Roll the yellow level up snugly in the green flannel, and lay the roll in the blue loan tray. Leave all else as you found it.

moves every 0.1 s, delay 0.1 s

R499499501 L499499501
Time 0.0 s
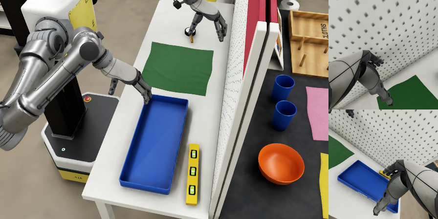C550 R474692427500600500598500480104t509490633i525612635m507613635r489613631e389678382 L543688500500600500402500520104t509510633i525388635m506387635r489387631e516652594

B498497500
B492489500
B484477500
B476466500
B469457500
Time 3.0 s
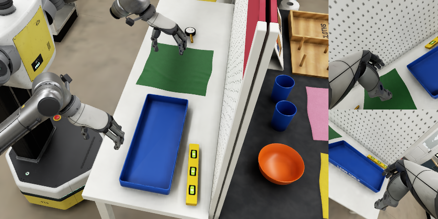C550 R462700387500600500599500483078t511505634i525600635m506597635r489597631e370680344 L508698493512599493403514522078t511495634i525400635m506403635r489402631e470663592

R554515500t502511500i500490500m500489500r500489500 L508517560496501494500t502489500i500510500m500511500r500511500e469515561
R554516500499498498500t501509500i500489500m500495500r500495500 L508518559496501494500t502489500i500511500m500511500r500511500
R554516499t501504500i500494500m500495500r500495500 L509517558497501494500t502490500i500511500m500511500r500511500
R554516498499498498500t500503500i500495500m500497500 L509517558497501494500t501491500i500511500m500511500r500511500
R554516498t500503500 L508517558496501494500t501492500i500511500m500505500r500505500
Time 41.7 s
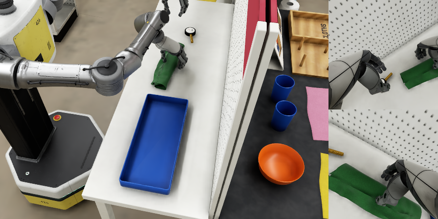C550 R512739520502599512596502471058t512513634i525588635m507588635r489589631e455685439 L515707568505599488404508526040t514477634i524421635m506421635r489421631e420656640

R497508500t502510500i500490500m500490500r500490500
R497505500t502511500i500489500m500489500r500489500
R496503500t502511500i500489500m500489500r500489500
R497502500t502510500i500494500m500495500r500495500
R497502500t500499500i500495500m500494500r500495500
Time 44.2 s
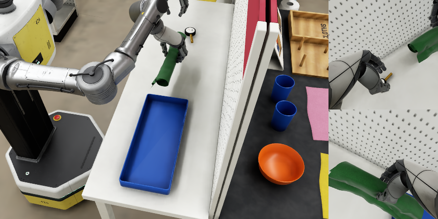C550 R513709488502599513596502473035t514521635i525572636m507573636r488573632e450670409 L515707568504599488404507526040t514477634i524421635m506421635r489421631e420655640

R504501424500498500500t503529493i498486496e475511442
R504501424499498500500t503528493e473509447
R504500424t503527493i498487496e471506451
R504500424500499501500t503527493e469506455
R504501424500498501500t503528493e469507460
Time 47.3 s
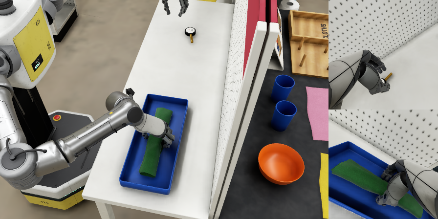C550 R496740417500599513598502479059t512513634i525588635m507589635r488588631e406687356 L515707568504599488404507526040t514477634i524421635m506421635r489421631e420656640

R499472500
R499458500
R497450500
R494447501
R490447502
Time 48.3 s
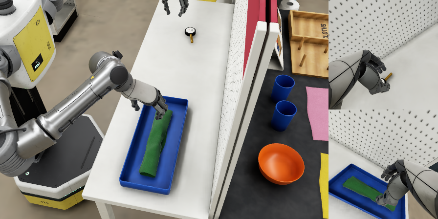C550 R488698419501599512598502479058t513514634i525588635m507588635r488588631e404667356 L514707568504599488404507526040t514477634i524421635m506421635r489421631e420656640

hold
hold
hold
hold
hold
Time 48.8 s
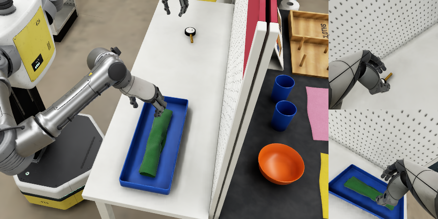C550 R488698419501599513598502479058t513514634i525588635m507588635r488588631e404667356 L515707568504599488404507526040t514477634i524421635m506421635r489421631e420656640

hold
hold
hold
hold
hold
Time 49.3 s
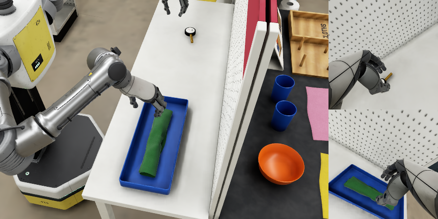C550 R488698419500599513598502479058t513514634i525588635m507588635r488588631e404667356 L515707568504599488404507526040t514477634i524421635m506421635r489421631e420656640

done
